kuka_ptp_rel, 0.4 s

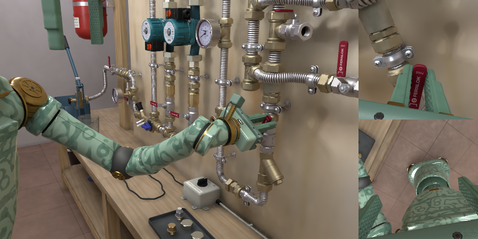R joints 161 -5 -102 55 -89 142 -172, 409 40 659, 0 0 -100, 0 -100 0, 110. L joints 60 20 -23 88 112 87 -1, 722 397 436, 70 71 1, 61 -60 -52, 18. Torso joints 211. Camera 697 -437 687, -24 93 -29, 97 25 0

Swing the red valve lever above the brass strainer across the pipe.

R: PTP_REL {A1 0.14, A2 -0.16, A3 -0.06, A4 -0.22, A5 -0.02, A6 0.19, A7 -0.22}
L: PTP_REL {A1 2.07, A2 0.21, A3 -5.76, A4 -5.10, A5 -0.49, A6 1.03, A7 -16.15}
L: GRIP(0.0)
